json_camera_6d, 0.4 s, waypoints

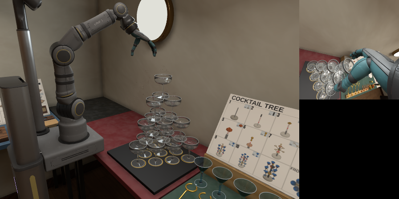R -31 -219 982, -1 95 31, 100 -1 7, 81, tips 13 -14 101, 18 93 102, 3 94 103. Base. Camera 1447, 2 -95 -31
{"arm": {"position": [-0.031, -0.219, 0.982], "rotation": [-0.070, -0.312, 0.947, 0.997, -0.009, 0.071], "gripper": 0.081, "thumb": [0.013, -0.014, 0.101], "index": [0.018, 0.093, 0.102], "middle": [0.003, 0.094, 0.103]}, "base": [0.000, 0.000, 0.000]}

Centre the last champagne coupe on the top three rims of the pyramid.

{"arm": {"position": [-0.105, -0.193, 1.030], "rotation": [-0.070, -0.308, 0.949, 0.997, -0.005, 0.072], "gripper": 0.081, "thumb": [0.013, -0.014, 0.101], "index": [0.018, 0.094, 0.101], "middle": [0.003, 0.094, 0.103]}, "base": [0.000, 0.000, 0.000]}
